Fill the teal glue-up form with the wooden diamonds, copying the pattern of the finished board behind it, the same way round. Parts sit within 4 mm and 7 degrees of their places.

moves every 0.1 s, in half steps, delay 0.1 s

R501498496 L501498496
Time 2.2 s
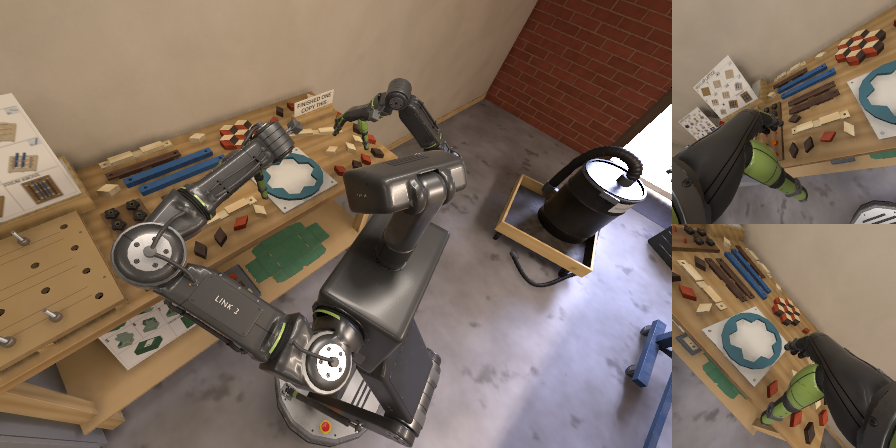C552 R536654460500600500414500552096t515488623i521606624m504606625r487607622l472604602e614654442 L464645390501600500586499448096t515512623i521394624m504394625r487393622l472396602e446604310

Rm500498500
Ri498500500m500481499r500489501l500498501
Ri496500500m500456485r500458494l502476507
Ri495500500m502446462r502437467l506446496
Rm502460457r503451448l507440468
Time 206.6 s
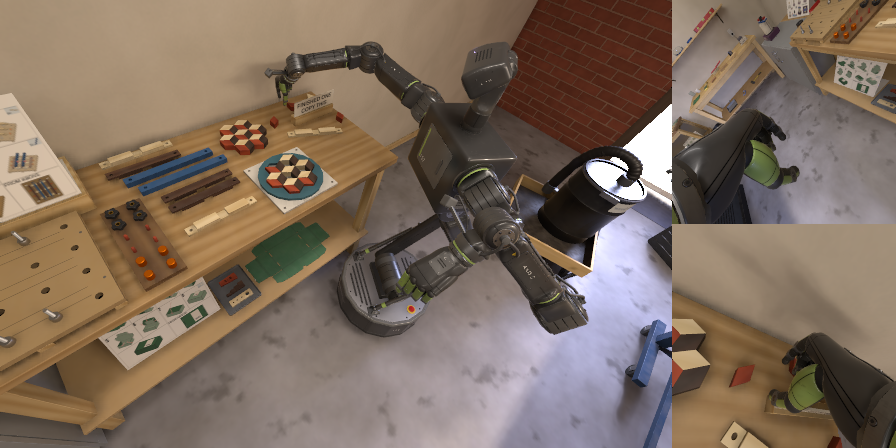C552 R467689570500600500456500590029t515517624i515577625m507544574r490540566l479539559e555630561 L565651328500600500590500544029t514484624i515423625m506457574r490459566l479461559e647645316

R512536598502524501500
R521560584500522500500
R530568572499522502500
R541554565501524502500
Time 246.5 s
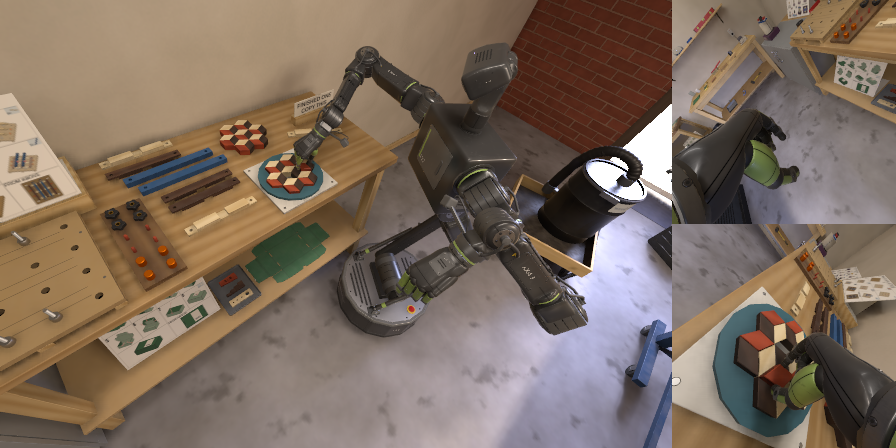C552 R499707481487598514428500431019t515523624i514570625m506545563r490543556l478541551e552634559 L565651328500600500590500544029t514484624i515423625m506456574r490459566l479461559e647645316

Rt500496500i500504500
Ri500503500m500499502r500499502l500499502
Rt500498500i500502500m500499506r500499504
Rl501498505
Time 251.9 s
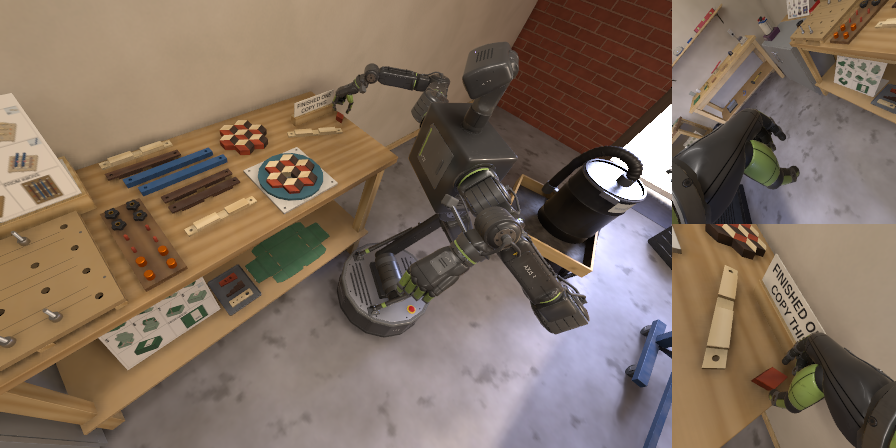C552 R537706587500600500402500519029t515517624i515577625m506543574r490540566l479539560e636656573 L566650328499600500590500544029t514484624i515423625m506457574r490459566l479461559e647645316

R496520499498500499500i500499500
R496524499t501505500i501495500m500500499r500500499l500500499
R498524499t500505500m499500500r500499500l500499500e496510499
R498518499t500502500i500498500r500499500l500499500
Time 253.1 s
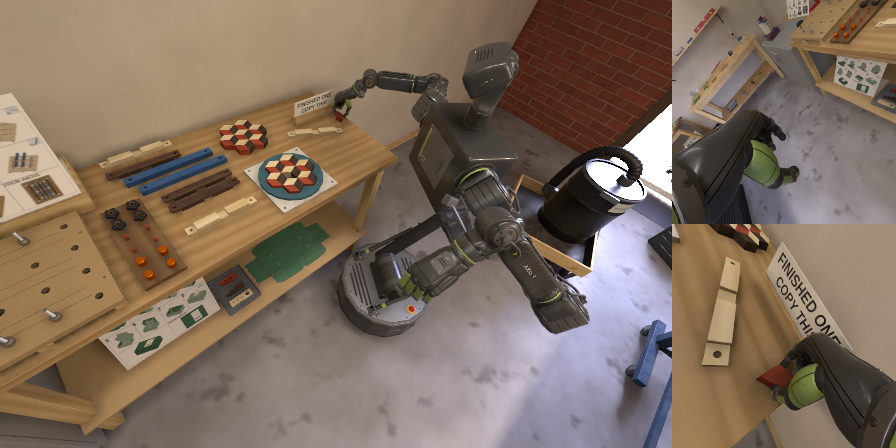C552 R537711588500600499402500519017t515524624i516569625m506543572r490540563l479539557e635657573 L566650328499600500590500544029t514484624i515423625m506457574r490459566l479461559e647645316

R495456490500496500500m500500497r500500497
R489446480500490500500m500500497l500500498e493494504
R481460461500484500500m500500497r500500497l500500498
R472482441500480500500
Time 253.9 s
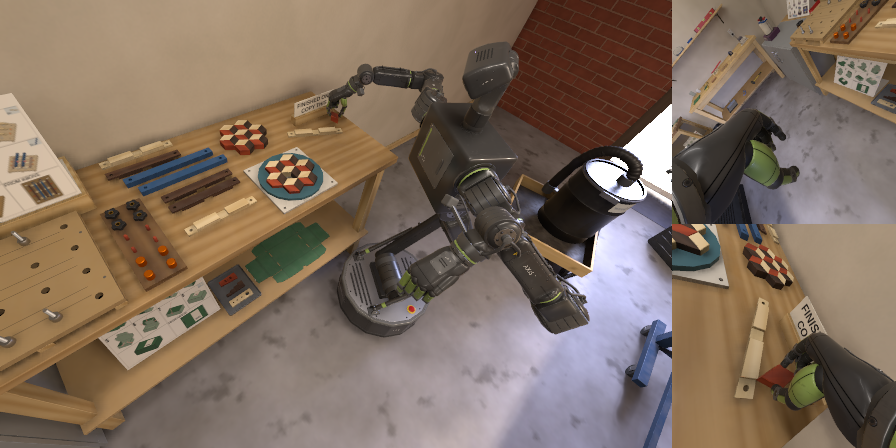C552 R528702567500600500400500499017t515525624i515569625m506543565r490541558l479540553e629654576 L566650328499600500590500544029t514484624i515423625m506457574r490459566l479461559e647645316

R455498401500478500500
R455500401500478500500
R453498400500480500500m500501499r500502499l500501499e417482511
R455498401500480500500e411484504
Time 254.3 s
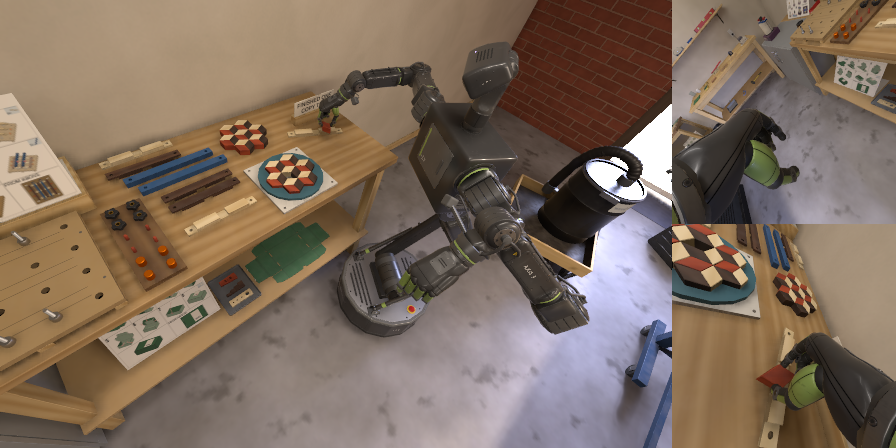C552 R518702545500600500401501484017t516525624i515569625m506544563r490542556l478541551e614650579 L566651328499600500590500544029t514484624i515423625m506457574r490459566l479461559e647645316

R455496401499480502500
R455498399498480501500
R455498399498480499500
R455498401500478500500
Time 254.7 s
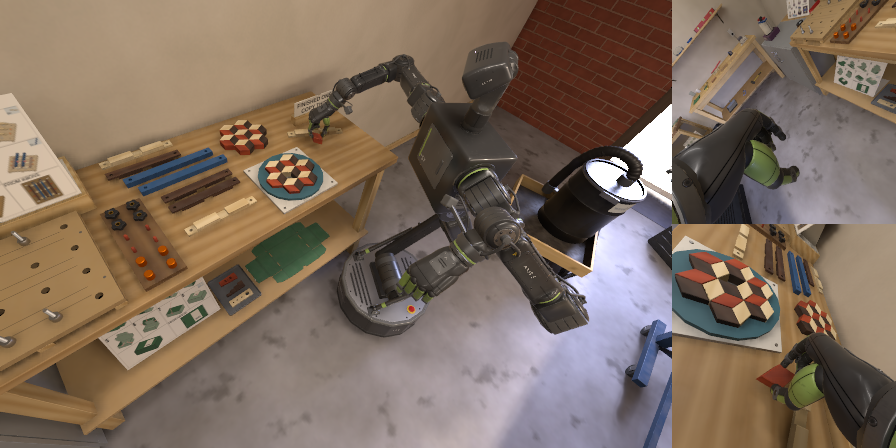C552 R508701520501600500406500467017t516525624i515569625m506545563r490543555l478542550e588643578 L566651328499600500590500544029t514484624i515423625m506457574r490459566l479461559e647645316

R455498401499478502500
R455498401499480502500
R457496401499480502500
R457496401500480500500e407472442
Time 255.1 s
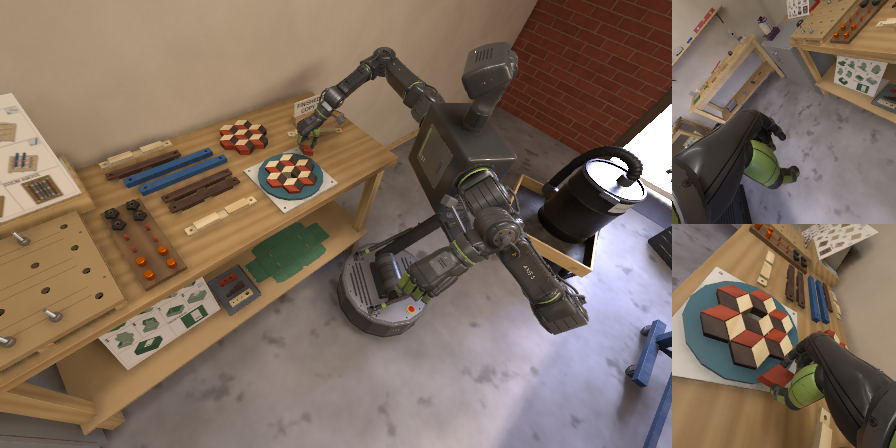C552 R498702499500600500412500453017t516525624i515569625m506545563r490543555l478542550e566637569 L565651328500600500590500544029t514484624i515423625m506457574r490459566l479461559e647645316

R457496401500480500500e411476435
R458496406499480502500e419480429
R463498416499480502500t500512497
R467496429499480502500
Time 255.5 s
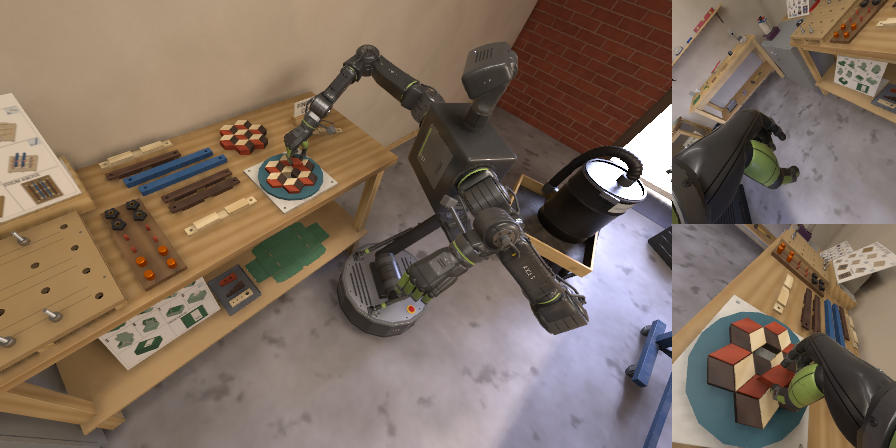C552 R490702480501600500419501441017t516525624i515569625m506545563r490543555l478542550e552633558 L565651327500600500590500544029t514484624i515423625m506457574r490459566l479461559e647645316

R478498449499482502500
R487496467498486501500
R496498486
hold
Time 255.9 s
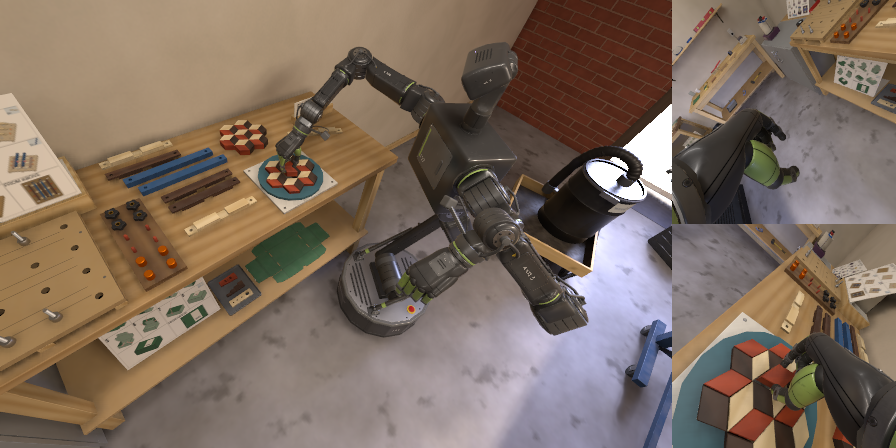C552 R486701469501600500427500432017t515525624i515569625m506545563r490543555l478542550e543632548 L565651327500600500590500544029t514484624i515423625m506457574r490459566l479461559e647645316

hold
hold
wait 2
R503498503
R505496506
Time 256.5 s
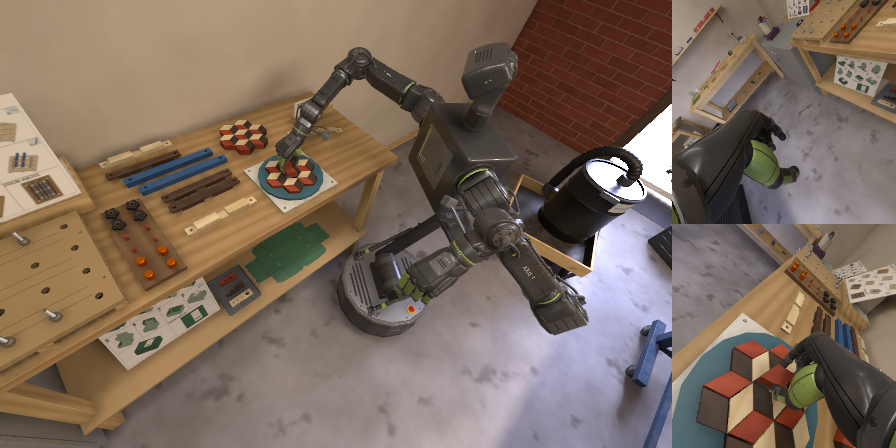C552 R486702469500600499427500432017t515525624i515569625m506545563r490543555l478542550e543632549 L565651327500600500590500544029t514484624i515423625m506457574r490459566l479461559e647645316

hold
hold
hold
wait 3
R502504501
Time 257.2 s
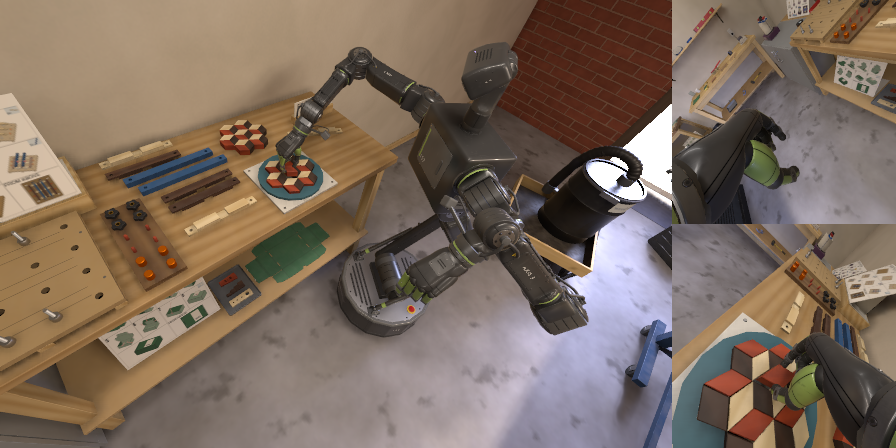C552 R486701470500600499427500432017t515525624i515569625m506545563r490543555l478542550e543632549 L565651327500600500590500544029t514484624i515423625m506457574r490459566l479461559e647645316

R501508502501502498500
R501512502
R501514502
R502518501
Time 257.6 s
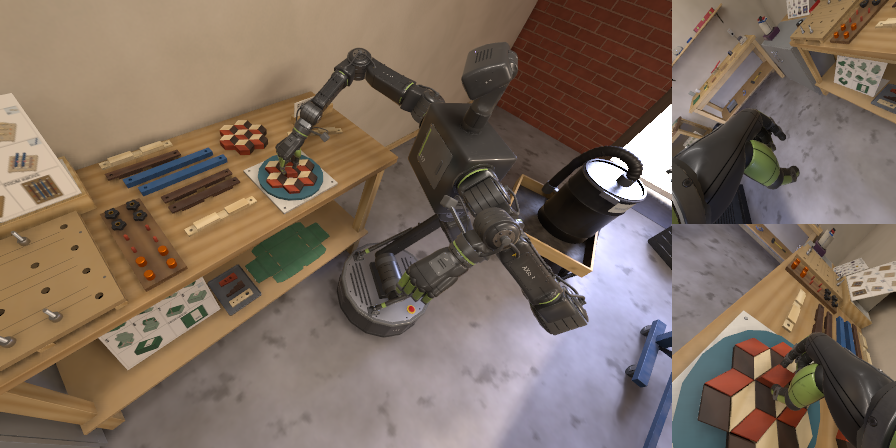C552 R486704470501600500426501433017t515525624i515569625m506545563r490543555l478542550e543633549 L565651327500600500590500544029t514484624i515423625m506457574r490459566l479461559e647645316

R502518501
R501512502
hold
hold
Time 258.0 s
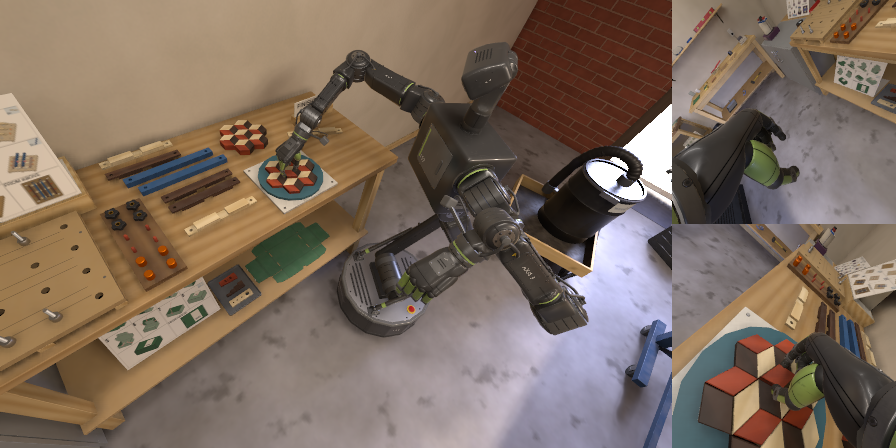C552 R486707470501600500426501433017t515525624i515569625m506545563r490543555l478542550e542634548 L565651327500600500590500544029t514484624i515423625m506457574r490459566l479461559e647645316

hold
Rt501506499i501494499
Rt499500500i500499500
Rt500498500i500502500
Rt500496500i500504500
hold
Ri500503500m500499502r500499502l500499501
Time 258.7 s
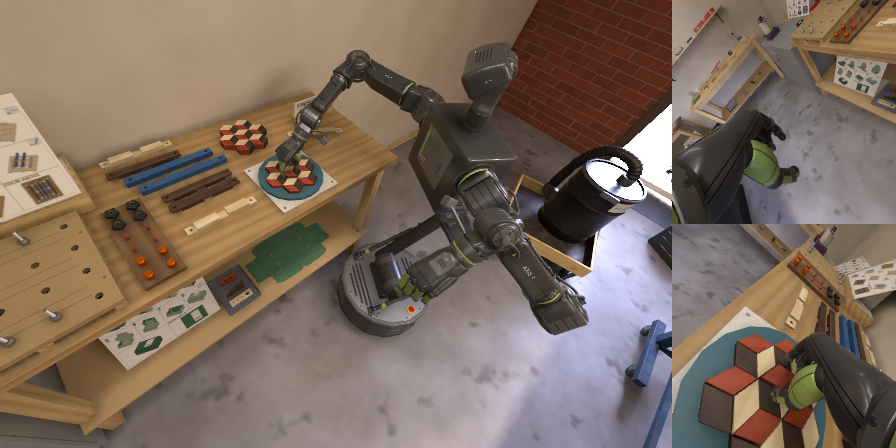C552 R486707470501600500426501433022t515521624i515572625m506545563r490543555l478542550e542635548 L565651327500600500590500544029t514484624i515423625m506456574r490459566l479461559e647645316

Rt500498500i500502500m500499506r500498504l500499503
Rr500497505l501498506
Ri500501500m500500506r500499506l500499504
Rm500500506l500500502
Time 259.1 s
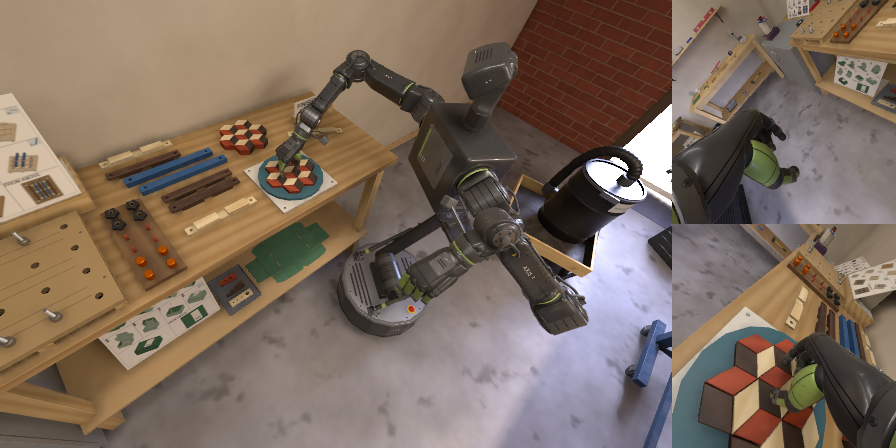C552 R486707470501600500426501433025t515519624i515574625m506544568r490541559l478540554e542634548 L565651327500600500590500544029t514484624i515423625m506457574r490459566l479461559e647645316

Rr500501503l500500502
Rm500500503r500500502
Rr500500502
R502492501t501497500i500502500l501500502
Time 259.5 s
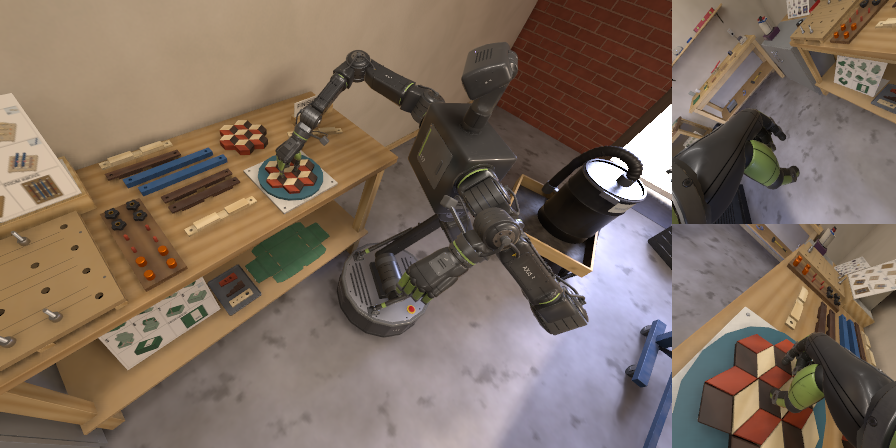C552 R486707470501600500426501433026t515519624i515575625m506544574r490541564l478540557e542634548 L565651327500600500590500544029t514484624i515423625m506456574r490459566l479461559e647645316

R502482501r500499501
R502470507
R502462513l500499501e510480509
R502458528
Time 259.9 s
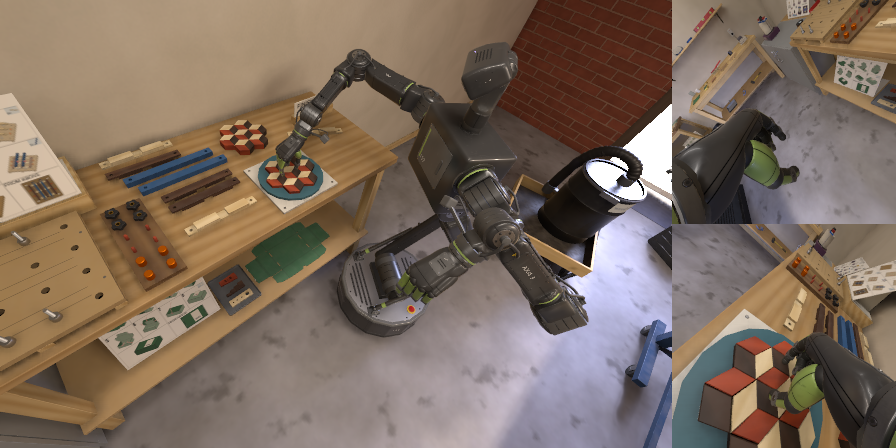C552 R486703470501600500426501433029t515516624i515577625m506544574r490540566l479540559e544632549 L565651327500600500590500544029t514484624i515423625m506457574r490459566l479461559e647645316

R503456547
R502454568
R503452580
R502450589
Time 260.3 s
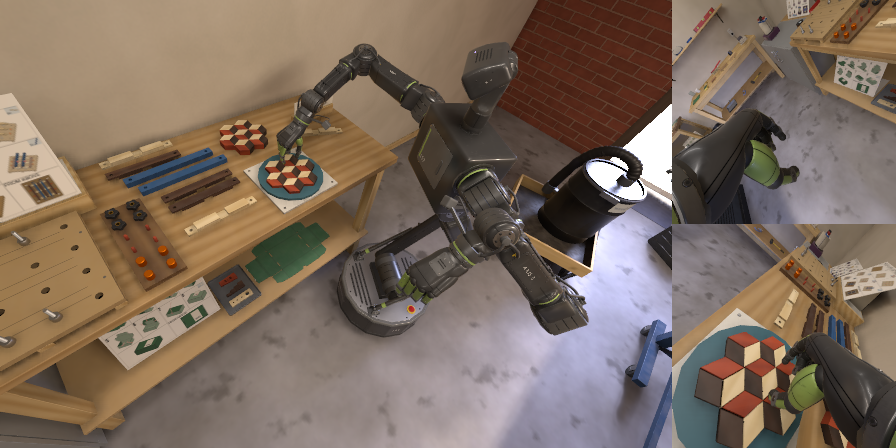C552 R486695479501600500426501433029t515516624i515577625m506544574r490540566l478539560e549631555 L565651327500600500590500544029t514484624i515423625m506457574r490459566l479461559e647645316

R504452591
R502454584
R502460576502500501500e541498529
R502462561
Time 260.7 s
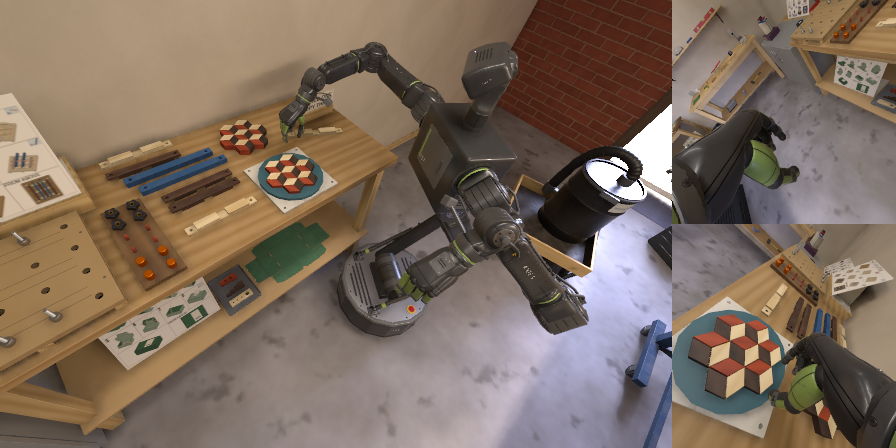C552 R486684500501600500426500433029t515516624i515577625m506544574r490540566l478539560e562631566 L565651328500600500590500544029t514484624i515423625m506457574r490459566l479461559e647645316

R502468542
R501478523500500500500
R501488511
R501496502
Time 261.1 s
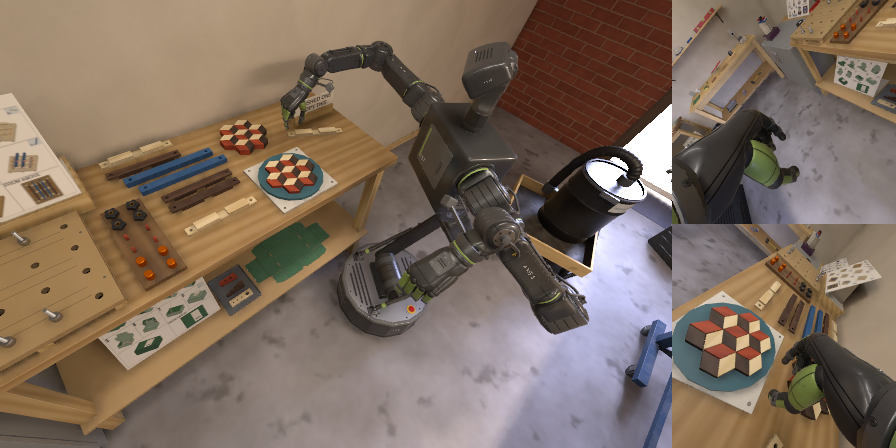C552 R486678508500600500426500433029t515516624i515577625m506544574r490540566l478539560e565631568 L565651328500600500590500544029t514484624i515423625m506457574r490459566l479461559e647645316

hold
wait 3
R501498498
hold
hold
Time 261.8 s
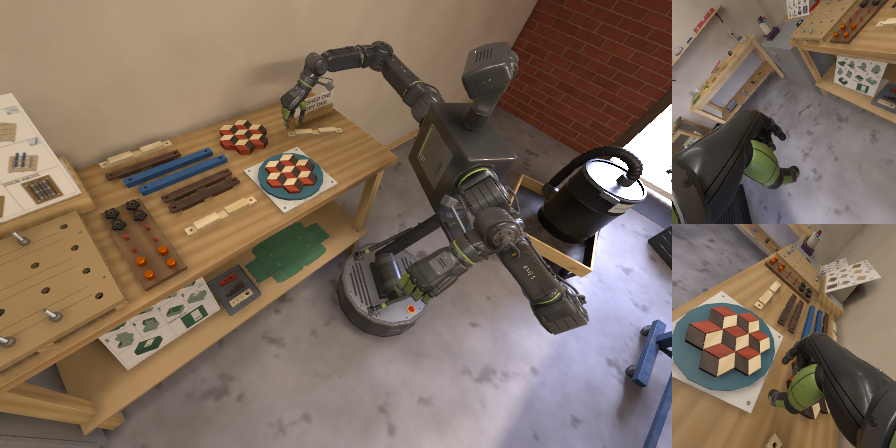C552 R486678508500600500426500433029t515516624i515577625m506544574r490540566l478539560e565631568 L565651328500600500590500544029t514484624i515423625m506457574r490459566l479461559e647645316

hold
hold
hold
hold
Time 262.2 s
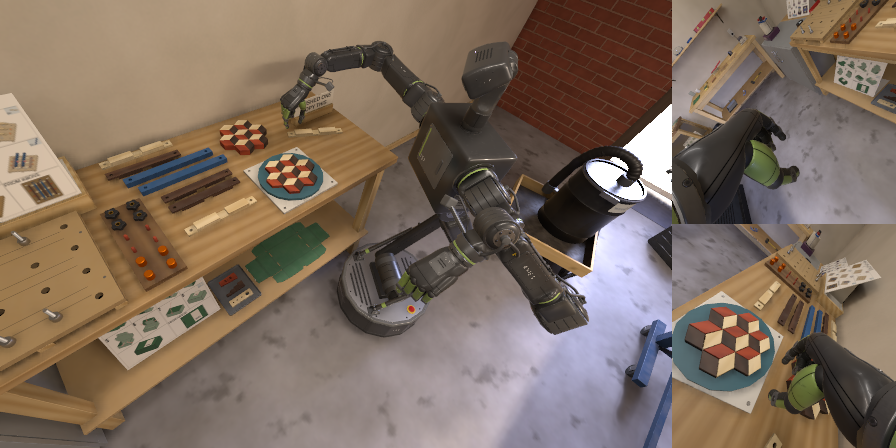C552 R486678508500600500426500433029t515516624i515577625m506544574r490540566l478539560e565631568 L565651328500600500590500544029t514484624i515423625m506457574r490459566l479461559e647645316

hold
hold
hold
hold
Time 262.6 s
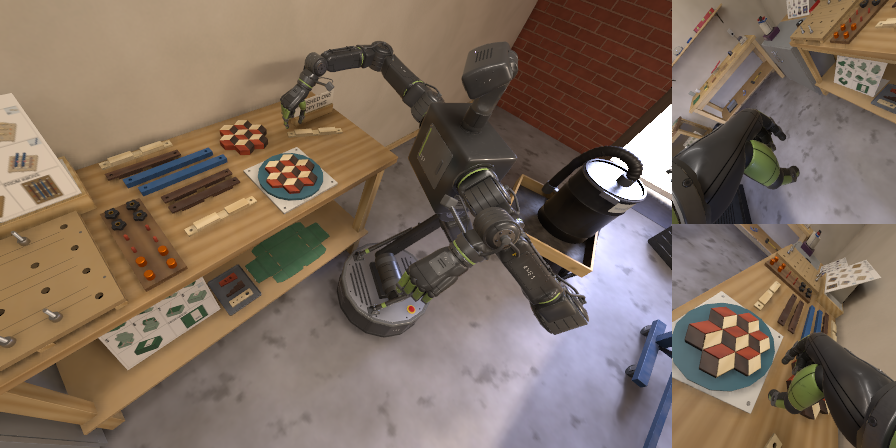C552 R486678508500600500426500433029t515516624i515577625m506544574r490540566l478539560e565631568 L565651328500600500590500544029t514484624i515423625m506456574r490459566l479461559e647645316

done
